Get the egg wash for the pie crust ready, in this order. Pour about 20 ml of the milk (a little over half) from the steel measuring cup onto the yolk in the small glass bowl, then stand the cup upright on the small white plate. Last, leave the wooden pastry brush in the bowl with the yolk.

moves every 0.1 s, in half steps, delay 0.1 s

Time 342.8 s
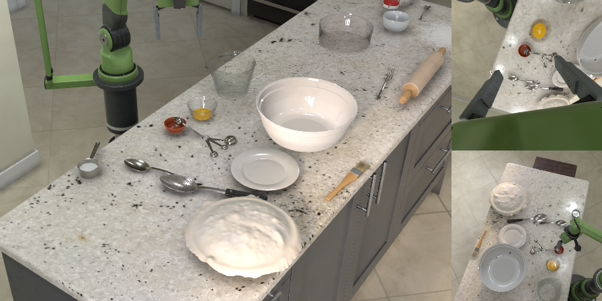C537 R472730684500600500599500516104

hold
R495506496501508497500
R487514492503522493500
R470530482504544485500
R456546472509566477500
R444558461510586472500
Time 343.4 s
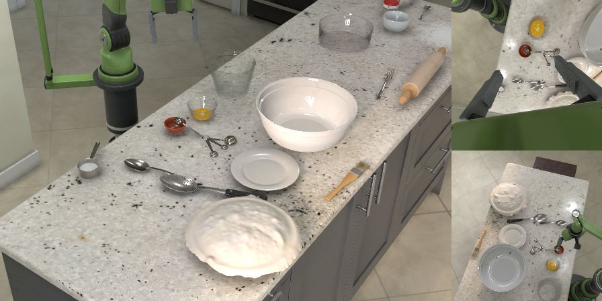C537 R468734682507600501600493497104

R437564454510596469500
R433566449509602467500
R431568446511604466500
R431566443511604466500
R430564441510604469486
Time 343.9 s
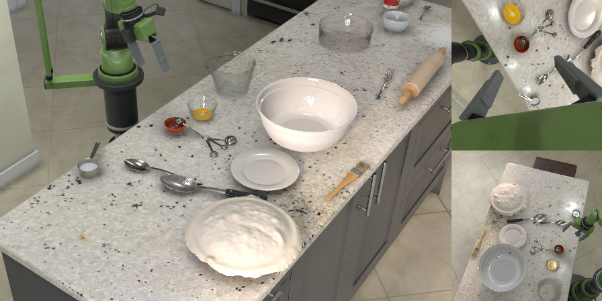C537 R453750670533594494561474425104

R428564438510606469500
R427564436510606469470
R426564435508604470500
R422564432510604472472
R421564431510606472500
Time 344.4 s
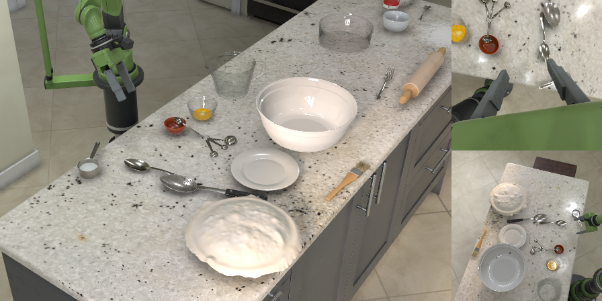C537 R436766655541585467473477407069

R421564431511604473485
R424566436509600474500
R430566444509590477500
R448560460506566484500
R471550476503538491500
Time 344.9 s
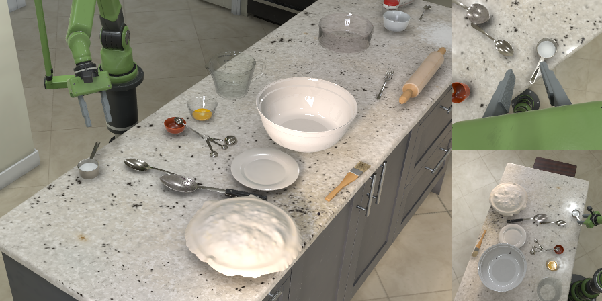C537 R417781640523582447410497457048

R490534490501514497500
R499516496500504500500
hold
hold
hold
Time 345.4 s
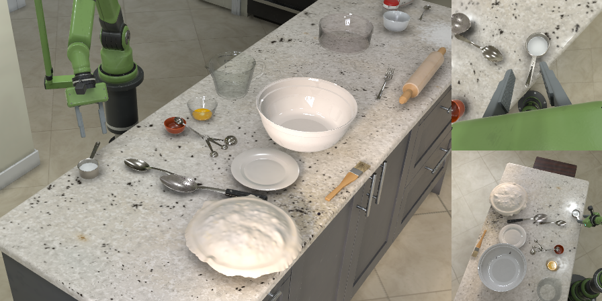C537 R415787638519582445405500467048

hold
hold
hold
R502500499
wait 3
R502510499
R502524499500500500496
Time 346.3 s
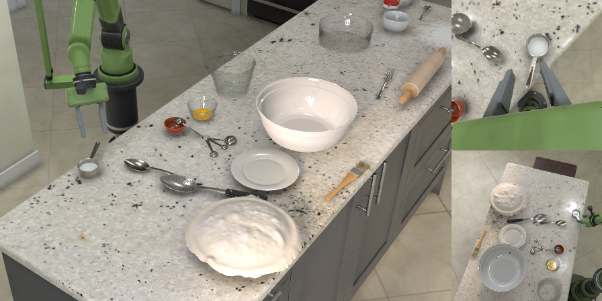C537 R415787638519581445406500467048

R501542497
R498552497500500500494
R498554497
R493548497500502500492
R485530496
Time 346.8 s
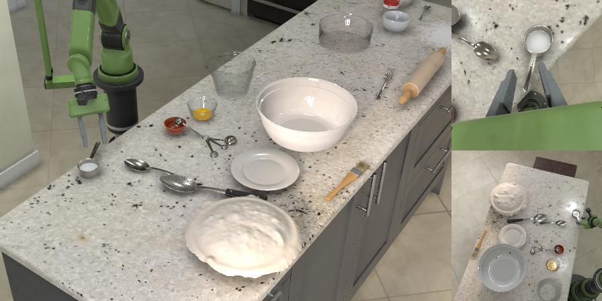C537 R415797637519582445406500467042

R472516495500500500492
R467504491
R468504488500500500496
R478506481
R485510479
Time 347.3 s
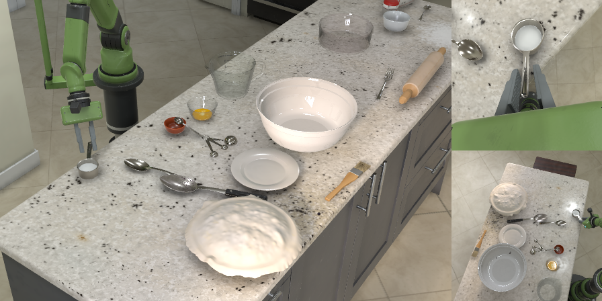C537 R409801635519581445405500467023

R494512477
R499512481
R504508488
hold
hold
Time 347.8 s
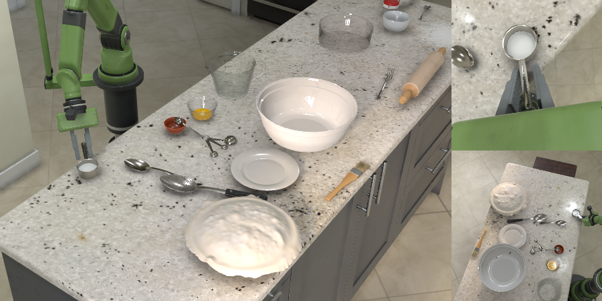C537 R408804631519582445405500468023

R500498500500500500477
hold
hold
hold
hold
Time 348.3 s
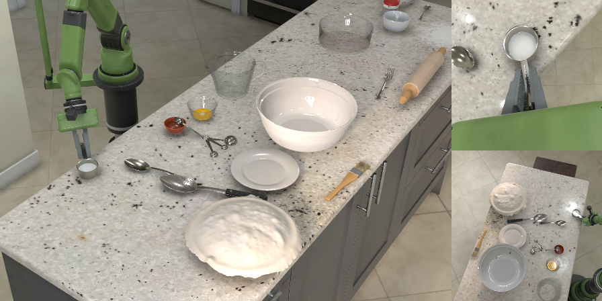C537 R408803631519582445405500468012

hold
hold
hold
hold
hold
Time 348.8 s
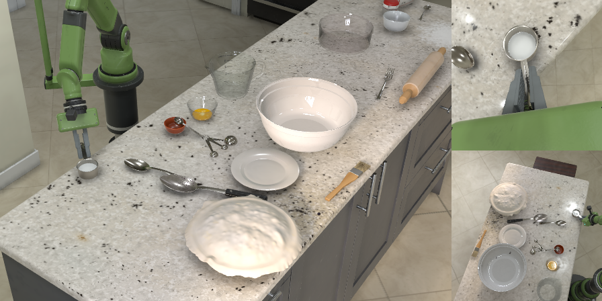C537 R408803631519582445405500468011

R497500499
hold
hold
hold
hold
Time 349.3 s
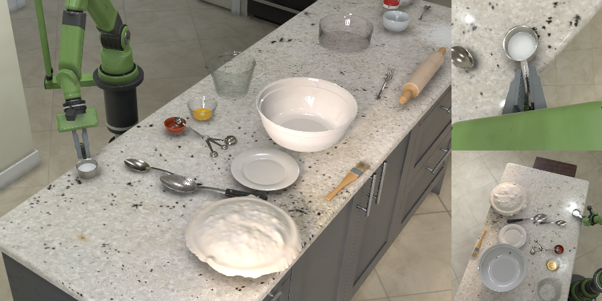C537 R408803631519582445405500467011

hold
hold
hold
R502488499
R502472499
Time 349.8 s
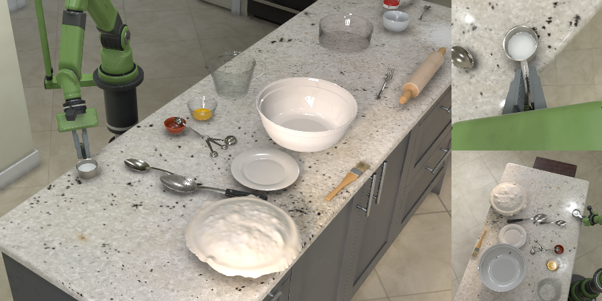C537 R408803631519582445405500468011

R505452497500498500500
R511440502500494500500
R527438518500484500500
R543444541500472500500
R555464559500462500500
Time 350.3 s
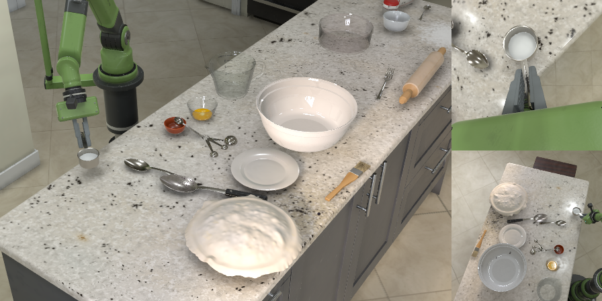C537 R411791632522582447408500461011

R562480569499456498500
R567490573501454497500
R568492574502452499500
R568494577500452500500
R568494577500454500500
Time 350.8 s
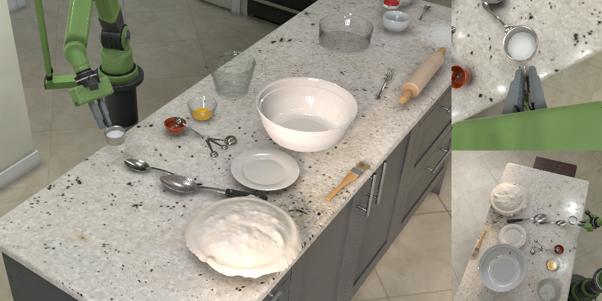C537 R425787647538582457425500434011

R568496574499454498500
R570498573502454499500
R573500574502452499500
R573500574502452499500
R573502574499454498500
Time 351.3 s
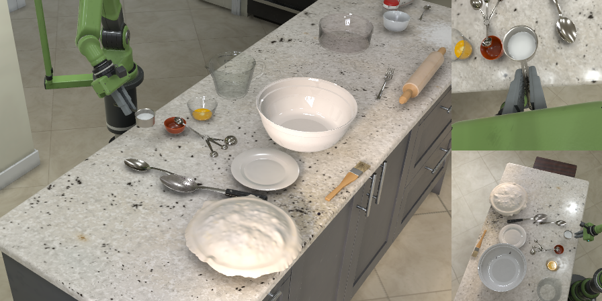C537 R441786666552582475456500410011

R572504572499454498500
R573506571500454500500
R575506570502454499500
R576506571502454499500
R574506568501456497500
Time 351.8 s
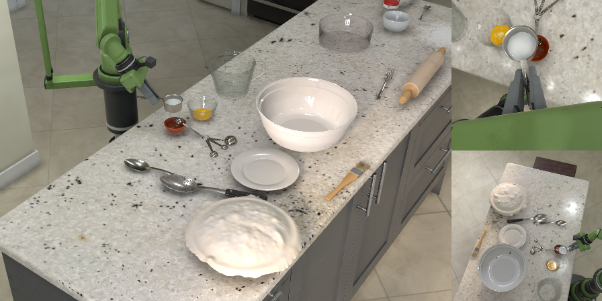C537 R459787683557582496494500400011

R568506563501458497500
R559506557502462499500
R545506544500472500500
R530504530500482500500
R515500514
